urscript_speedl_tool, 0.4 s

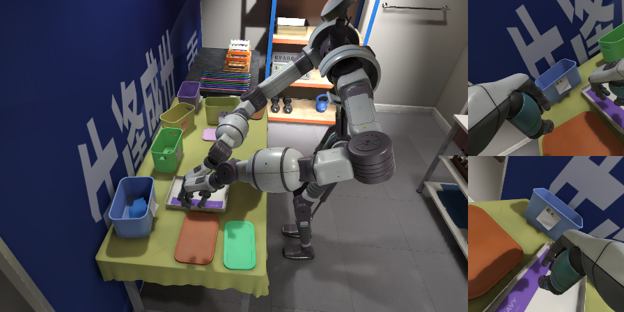R -154 1057 1025, -1 100 1, -99 -1 -16, 22, tips 22 37 153, 30 80 155, 6 80 154. L -134 910 830, -14 99 2, 98 14 -10, 23, tips 21 -36 153, 30 -79 154, 6 -79 154. Base. Camera 1125, 2 63 78, 100 -2 0

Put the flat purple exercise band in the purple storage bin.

speedl(in_tool([0.022, 0.000, 0.004, 0.00, 0.00, 0.00]), a=5) # right
rq_move(207) # right
set_thumb([0.000, 0.000, 0.000]) # right
set_index([0.000, 0.000, 0.000]) # right
set_middle([0.000, 0.000, 0.000]) # right
speedl(in_tool([-0.097, 0.001, -0.001, 0.00, 0.01, -0.02]), a=5) # left
rq_move(206) # left
set_thumb([0.000, 0.000, 0.000]) # left
set_index([0.000, 0.000, 0.000]) # left
set_middle([0.000, 0.000, 0.000]) # left
set_base([0.000, 0.000, 0.000])
